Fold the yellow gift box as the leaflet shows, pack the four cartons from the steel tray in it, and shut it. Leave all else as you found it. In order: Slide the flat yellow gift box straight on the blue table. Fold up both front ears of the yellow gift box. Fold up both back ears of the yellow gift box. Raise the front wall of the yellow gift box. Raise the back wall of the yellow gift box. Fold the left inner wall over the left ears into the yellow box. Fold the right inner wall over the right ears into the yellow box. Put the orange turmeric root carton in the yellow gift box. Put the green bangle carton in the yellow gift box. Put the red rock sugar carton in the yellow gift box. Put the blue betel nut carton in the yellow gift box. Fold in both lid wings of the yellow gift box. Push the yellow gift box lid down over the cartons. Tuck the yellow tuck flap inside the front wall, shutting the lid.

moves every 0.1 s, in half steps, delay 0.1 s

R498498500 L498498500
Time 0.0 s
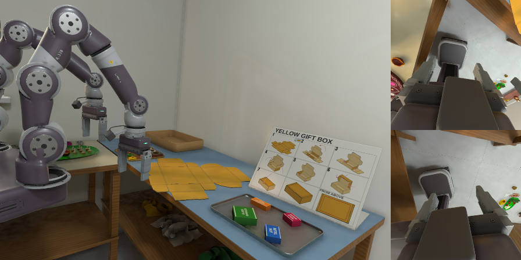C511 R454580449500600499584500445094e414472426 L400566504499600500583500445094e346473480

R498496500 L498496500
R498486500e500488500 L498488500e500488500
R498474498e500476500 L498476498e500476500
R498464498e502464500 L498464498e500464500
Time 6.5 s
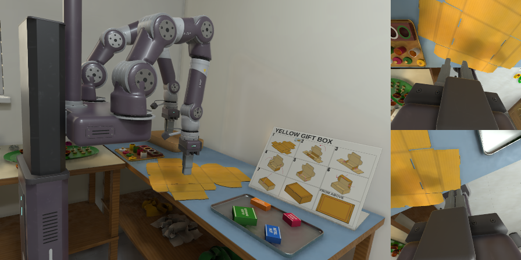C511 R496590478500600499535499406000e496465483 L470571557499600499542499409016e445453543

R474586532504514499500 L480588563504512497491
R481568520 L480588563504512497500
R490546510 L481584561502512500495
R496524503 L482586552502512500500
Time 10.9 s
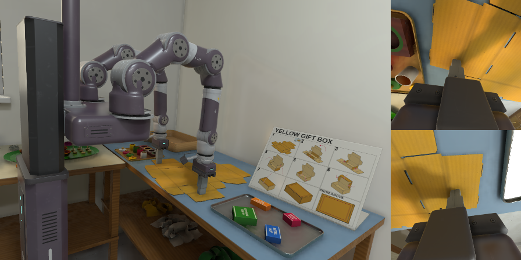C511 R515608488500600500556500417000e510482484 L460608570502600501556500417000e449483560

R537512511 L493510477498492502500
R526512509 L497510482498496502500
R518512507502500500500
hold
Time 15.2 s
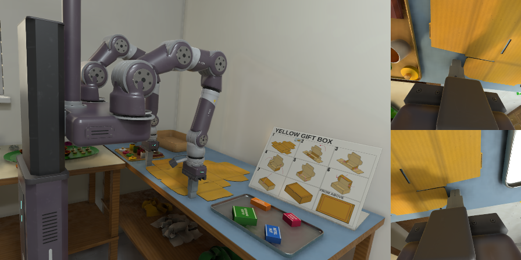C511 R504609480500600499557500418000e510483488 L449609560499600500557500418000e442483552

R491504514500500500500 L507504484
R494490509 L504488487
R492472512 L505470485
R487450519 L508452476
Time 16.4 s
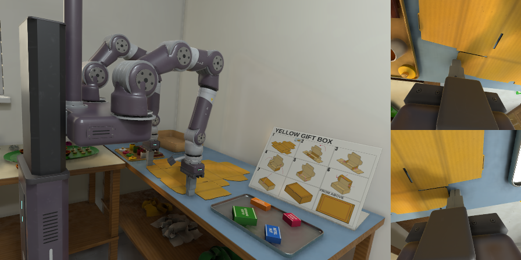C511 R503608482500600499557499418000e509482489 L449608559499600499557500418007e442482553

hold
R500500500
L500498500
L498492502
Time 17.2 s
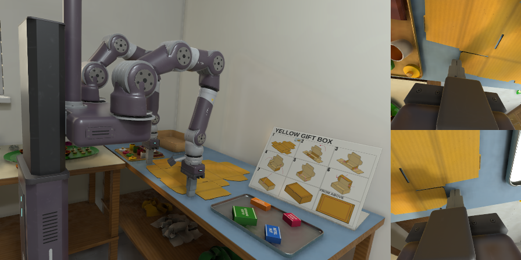C511 R503609482500600499556499417000e509482489 L449607562499600500557500418000e441481555

R492508512 L504514501500502500500
R490506510 L506508491500502500500
R490504510 L508502486
R492504510 L506502487
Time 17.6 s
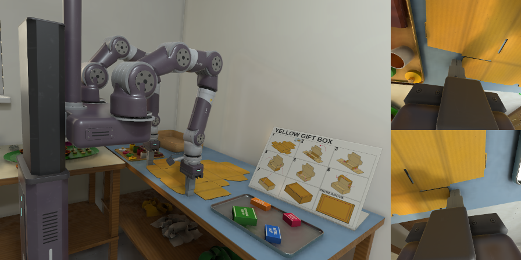C511 R502609484500600500555500417000e508483491 L450609562500600500555500417000e441483554

R493502507 L502500491
R493496505e497504507 L502494491e493498485
R495490505 L502488491e491492485
R495480507 L502480487
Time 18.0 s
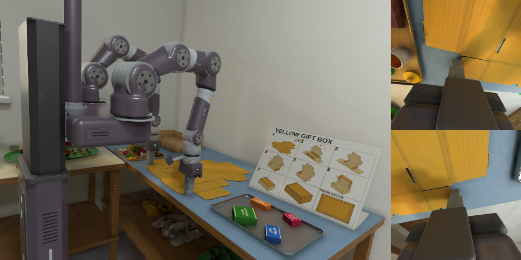C511 R501609484500600499555499416000e507482492 L450608562499600501555501417000e440482552

R496474509 L504474487
R495480507 L504482489
hold
L502500491
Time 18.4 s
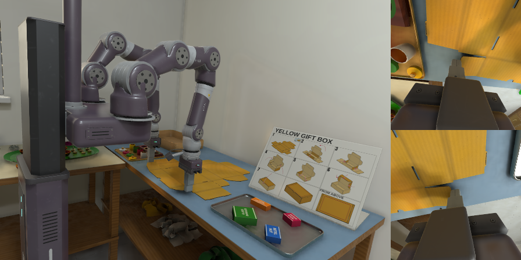C511 R501605485500600499555499416000e506478492 L450604562500600501555501417000e439479551

hold
R497498505
R493488507 L504490489
R490476512 L508478486
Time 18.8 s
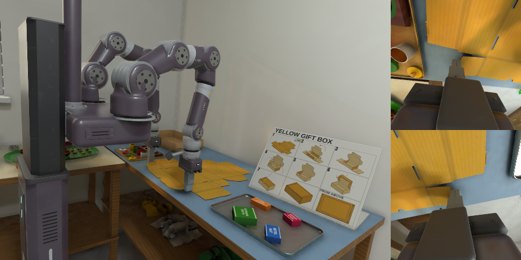C511 R501604485500600499555499416000e505477492 L450604561500600501555501417000e439478551

R487472517 L509472482
R489478514 L509478482
R505522493 L494522503
R521568470 L479566527
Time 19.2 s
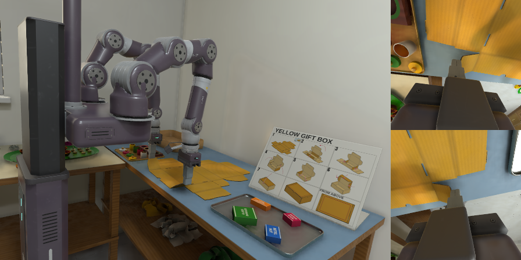C511 R500601486500600499555499416000e504474492 L451601561500600501555501417000e439476550

R519562472 L478562525
R508524486 L492524512
L496502501
hold
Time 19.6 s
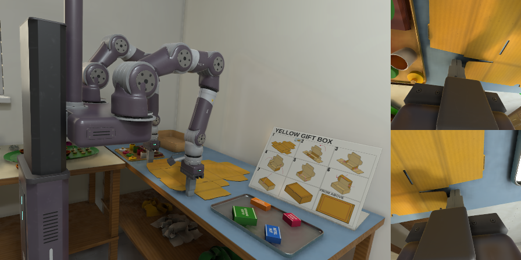C511 R502609483500600500555500417000e509483490 L449609564500600500555500417000e439483554

hold
R500500500
R497500505 L503500493
R488500512 L507500482
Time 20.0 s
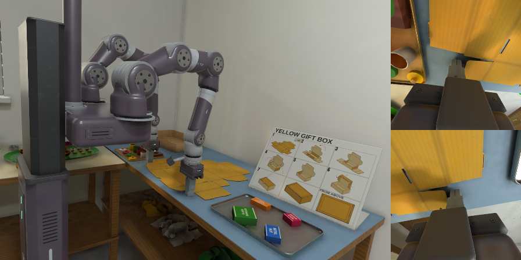C511 R502609483499600500555500417000e509483490 L449609564500600500555500417000e439483554

R481486518 L511484473
R480454522 L515452471
R476434533 L521434463
R465440550 L532442447
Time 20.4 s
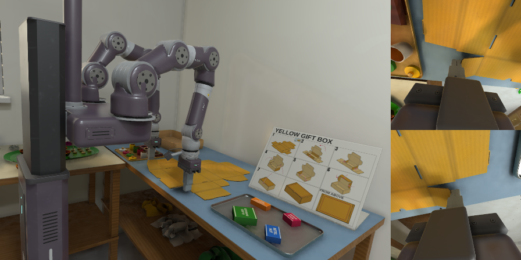C511 R498601488500600500555500416000e502474493 L452601558500600501555501416000e440475548

R457466561 L539468437
R454492568 L544492432
R457516563 L542516435
R466536547 L532536447
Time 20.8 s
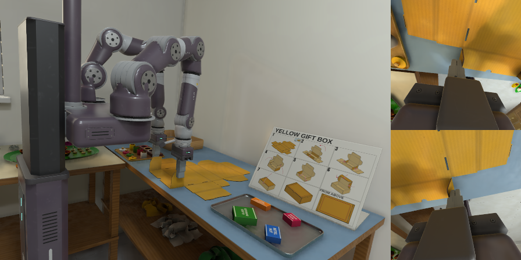C511 R491597499500600499555499417000e491470499 L459597547500600501555501417000e444472540

R478544533 L523544463
R487542519 L514542477
R493518507 L504520489
R499478496 L496480501
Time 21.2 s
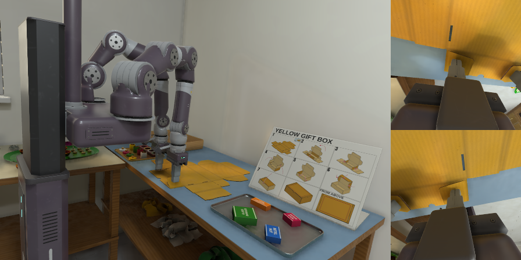C511 R486606506500600499555500416000e486479506 L464606540499600500555501417000e451480534

R509448484 L488448512
R520438468 L479436529
R535444459 L476442545
R553460457 L482460565
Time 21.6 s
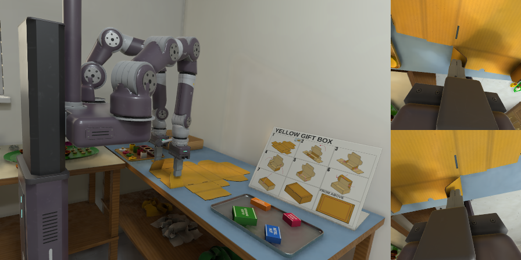C511 R490595500500600500555500417000e489468499 L460595546500600500555500417000e445470537

R571476468 L499478580
R588492489 L523492587
R597502506 L543500587
R599508515 L553506585
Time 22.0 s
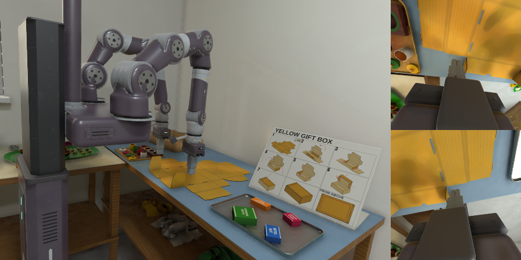C511 R508592497500600500555500417000e501466490 L465592563500600500555500417000e442471547

R598514522 L556514579
R594520524 L559520574
R591524527 L561524574
R589528529 L563526573
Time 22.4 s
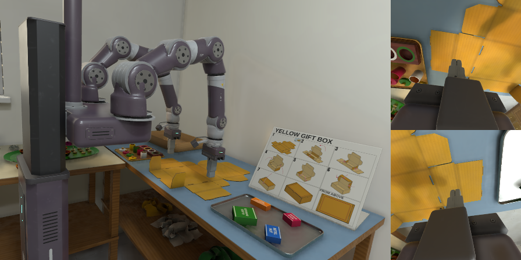C511 R528596502499600500555500417000e510473487 L477596579500600500555500417000e447481554

R583532529 L558532566
R572540525 L550540558
R554544516 L537544542
R528542509 L521540522
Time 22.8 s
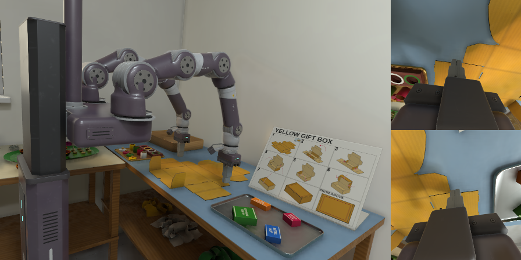C511 R543605508499600499555500417000e516487487 L488605591499600499555500417000e451497560

R511534502 L508532509
R502522500 L500522502
R500514500 L498514500
hold
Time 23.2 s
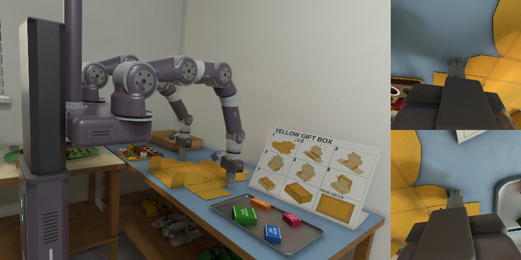C511 R545609508500600500555500417000e517492487 L489609592500600500555500417000e452503560

hold
R493508507 L508506490
R489508516 L515504483
R487506519 L516504479
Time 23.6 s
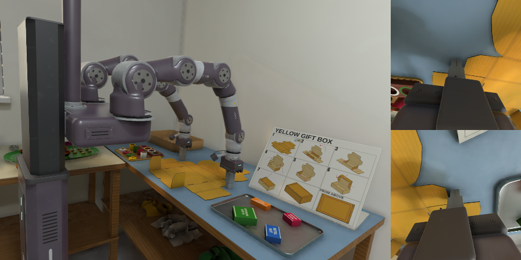C511 R544609509500600499555499416000e516492488 L491609591500600500555500417000e453503559

R487506519 L513504483
R491504514 L506502489
R494502509 L503500493
R493498507 L503494493
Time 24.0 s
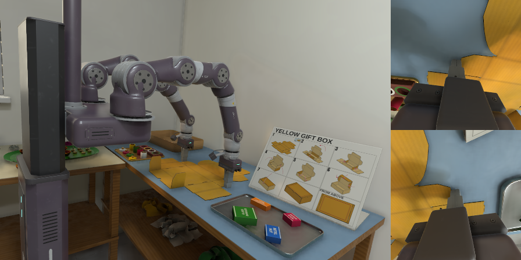C511 R543609511500600499555499416000e515492489 L492609589499600501555501417000e453503558

R493490507 L503488493
R494478509 L502478491
R492470510 L504470487
R488468511 L507466484
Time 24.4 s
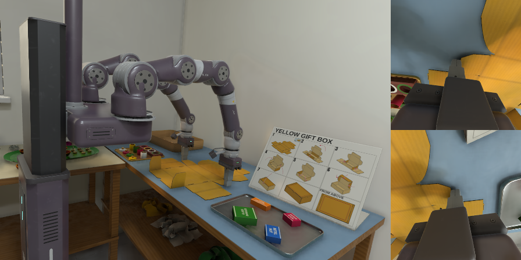C511 R543606512500600499555499417000e515489489 L492605589499600501555501417000e453499558

R488468512 L507468484498500498500
R487470515 L508472480
R488482512 L507484482
R502526491 L493528505
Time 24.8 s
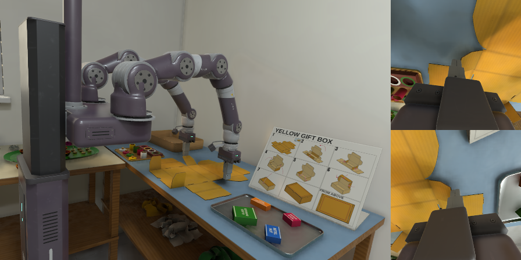C511 R542600514501600499555499416000e513484490 L494599587500600501555501417000e454494556

R517566470 L479568527
R509560482 L488562512
R493520507 L506518489
R480468522 L513466473
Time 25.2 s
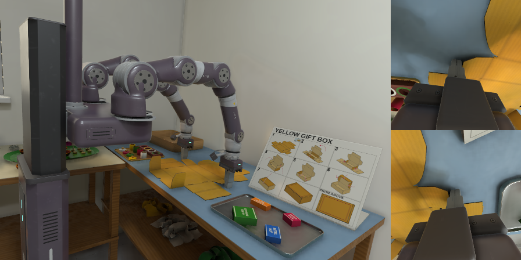C511 R544609511500600499555500416000e515492489 L492609589500600500555500416000e453502558

R475438527 L516436468
R466436545 L527436452
R457456559 L535456440
R452486566 L542486433
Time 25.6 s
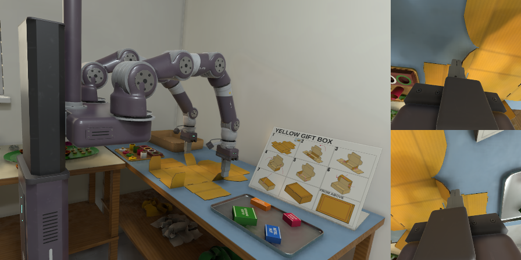C511 R537598520500600499555499416000e509483493 L497597581500600501555501416000e456492552

R454506568 L544506432
R462528554 L536528442
R471540538 L524542457
R482544522 L515544473
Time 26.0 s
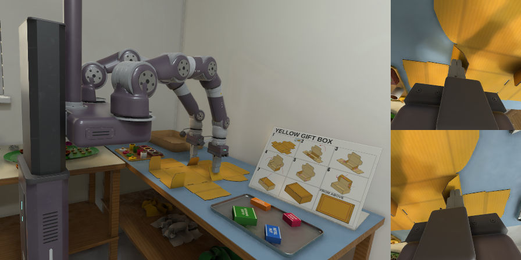C511 R530602532500600499555499416000e503489500 L505602569500600500555501417000e461496546

R490532510 L506532487
R498496500 L500494498
R504458491 L493458507
R513436475 L482436524
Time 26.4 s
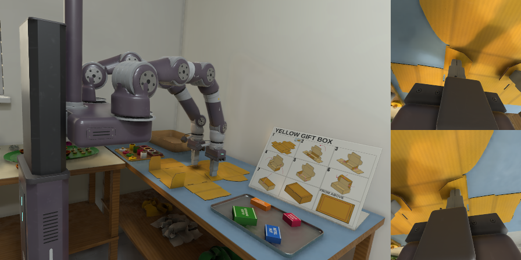C511 R530603532500600500555500417000e503489500 L506602568500600500555500417000e461496545

R523434459500498500500 L472434536500502500500
R525440452500486500500 L465442539500516500500
R519450451500472500500 L466450533500530500500
R494468460500464500500 L476468501496536499500
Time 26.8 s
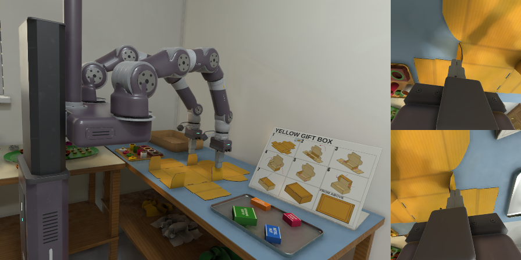C511 R534590524500600501563500422000e506476494 L500590576501600500546500411000e456485549

R472486469498460500500 L488486468493536497500
R458496474498460500500 L494496448493536493500
R456496474498462500513 L496498446493536493500
R456496474500462500500 L498498445493536493500
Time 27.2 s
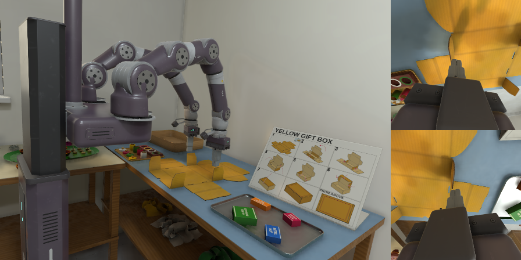C511 R527589518500600500582500443013e503471492 L498589567504600494521494402000e455480546

R456496474500462500512 L498498445492536491511
R459496475500462500500 L500500447494534489500
R456496474498462500513 L499502445494534489511
R456496474498462500500 L502504447494534491500
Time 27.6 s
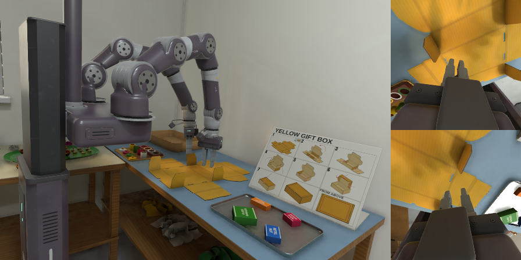C511 R518588513500600500595500469038e500467492 L498589556509599488494489401022e454478542

R456496474500462500512 L506504448494536489512
R459496475500462500500 L508506447494536489500
R457498476500462500512 L508508447494534489512
R457496476500462500500 L510510449495534487500
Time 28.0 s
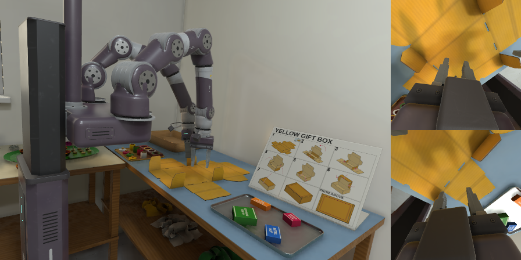C511 R509588508500600500600500497062e496463492 L500591545512597481468486406046e455479539

R457496476500462500513 L511510451495534487512
R459496475500464500500 L511512451495534487500
R459498475500464500512 L512512449495534485512
R457500476498462500500 L512512449497534484500
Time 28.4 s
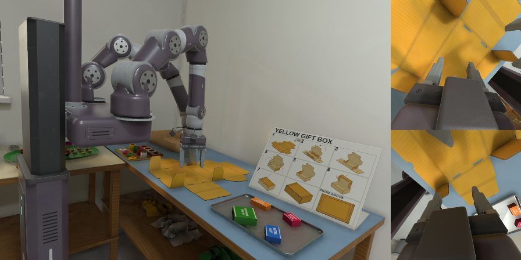C511 R500587503500600500597500524087e492461492 L503593534516595475444488418070e455482535

R457502476498460500505 L513514451497534484511
R465516478500462500500 L512520455497532482500
R475532485500466500500 L510526459499532482507
R484558489500476500500 L510534466499532482500
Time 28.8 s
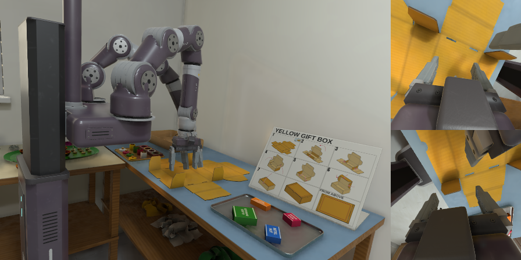C511 R493591498500600500587500550092e490464494 L505598525521593468425494434088e456488531

R493574495500488500500 L510538469499530484500
R498560498 L508538478498518490500
R500534498 L506534487
R500512498 L501532494
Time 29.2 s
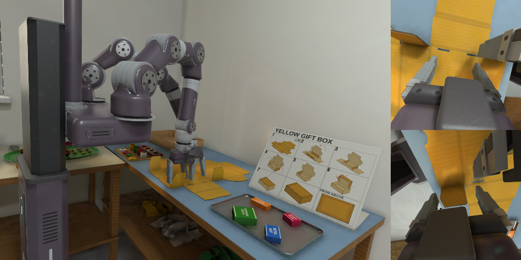C511 R492603498499600500584501555092e492476498 L508606520522591464416499446088e456497530

L497530496
L495526497
hold
R502500502
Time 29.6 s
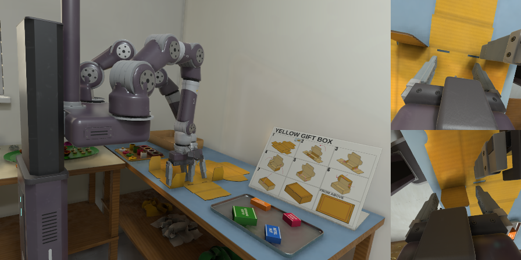C511 R492603498500600500584500555092e492476499 L508607520523590464416500445088e457499530

L495526497
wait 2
R502498502
hold
R502498502
hold
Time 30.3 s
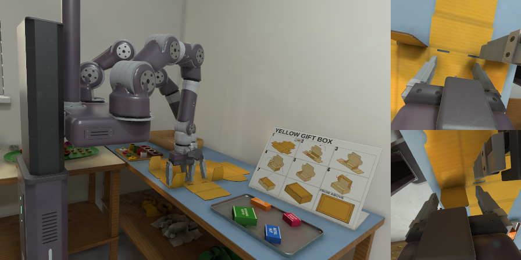C511 R492603498500600500584500554092e492476499 L508607520523590464416500445088e457498530

hold
R517494513
R531486524
R533476524
R534470526
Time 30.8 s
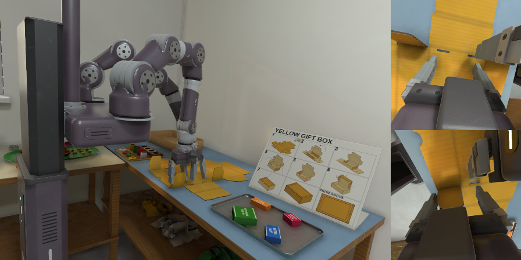C511 R495601500499600499584502555093e493474497 L508607520523590464416500445088e457499530

R543468534
R553470541
R560478545
R563490543
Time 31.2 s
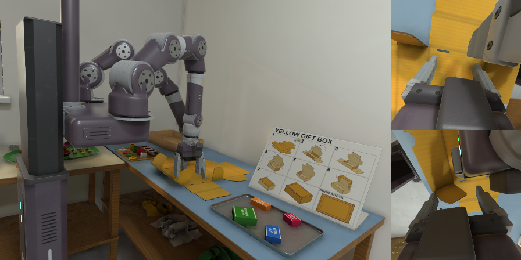C511 R501593505497600498584503555093e495468495 L508607520523590464416500445088e457499530

R563506541
R558514538
R539514523
R516510509
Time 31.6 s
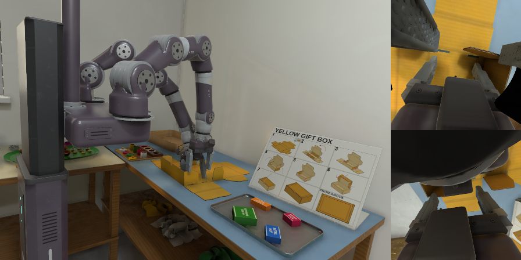C511 R512593512498600499584503555092e499470494 L508607520523590464416500445088e457498530

hold
hold
L486492513502500500493
L475458529502500500475
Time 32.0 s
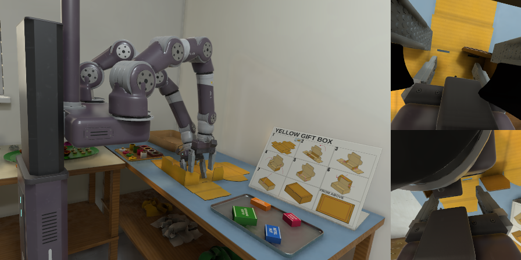C511 R513593512497600499584503554093e499471494 L508607520523590464416500445088e456498530

L475424538
L467418531500500500482
L454426513
L441440489
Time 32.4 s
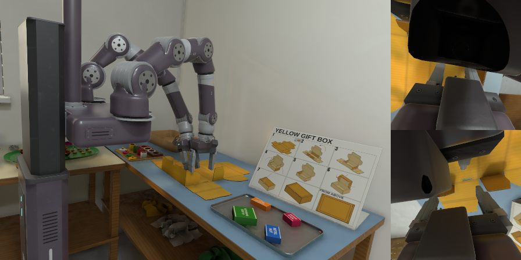C511 R513593512497600498584503554093e499471494 L501593527524590465416501445045e449483533

L432466464
L431490448500500502500
L457528447
L487560454500500502495
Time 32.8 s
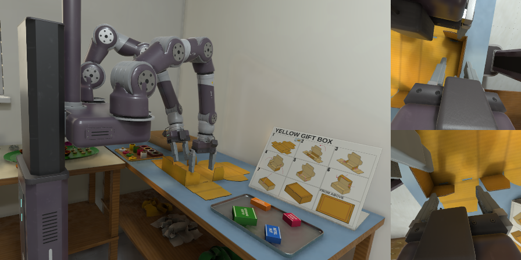C511 R513593512498600499584503554092e499471494 L488588519524591465416501445045e442477527

L510570467
L519562480
L514534489
L506510497
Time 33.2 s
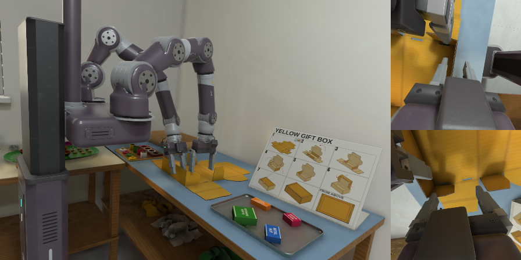C511 R513593512497600499584503554093e499471494 L490601513523591465416500446040e446488525

hold
L500500500500500500460
L500500500
hold
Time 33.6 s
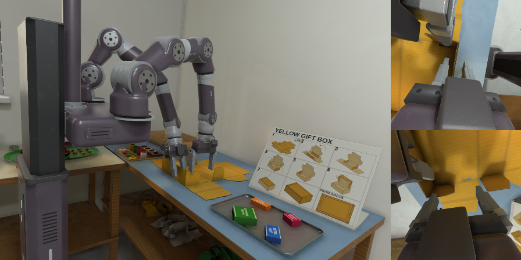C511 R513593512498600499584503554093e499471494 L491602513523591465416500445008e446488525

hold
R507502505
R523480514 L495508497
R542460528 L495514497
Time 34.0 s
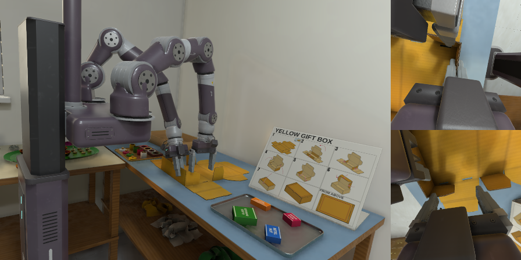C511 R513593512497600498584503554093e499471494 L491602513523591465417500444007e446488525

R561466539 L496514499500502500500
R574492547
R574522547
R561542541
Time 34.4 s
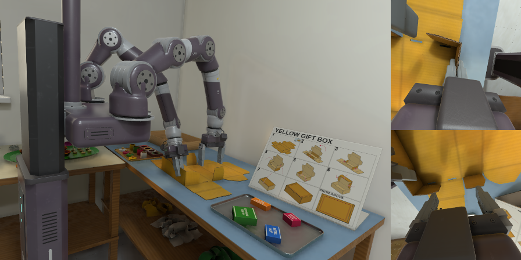C511 R525588520499600500584501554092e502471493 L491602513524591465417501445007e446488525

R533556524
R512562508
R500550500
R498530498
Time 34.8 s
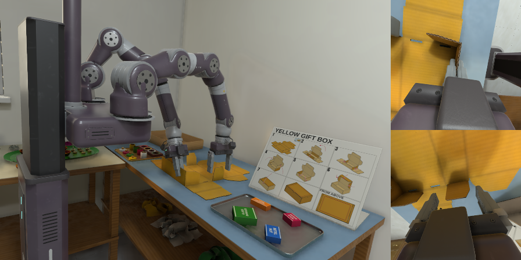C511 R534600525499600499584501554092e507487496 L491602513524591465417500445007e446488525

R498514500
hold
R498500500
hold
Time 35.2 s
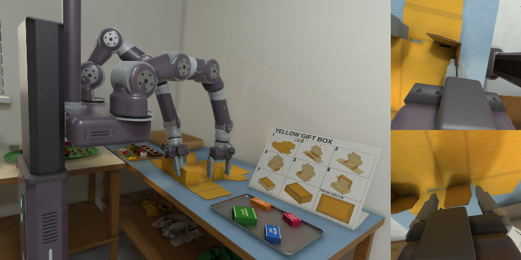C511 R534603525500600500584500554092e507489496 L491602513524591465417500445007e446488525

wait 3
R498498500
hold
R498500500
hold
hold
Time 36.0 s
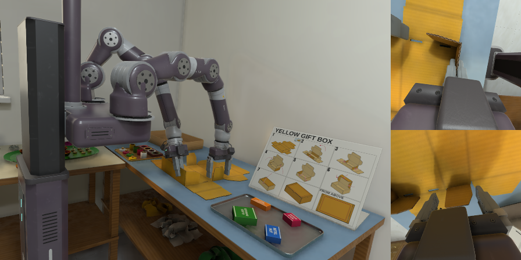C511 R534603525500600500584500554092e507489496 L491602513524591465417500445007e446488525

R482496489
R464490481
R461480479
R460476473498500502497
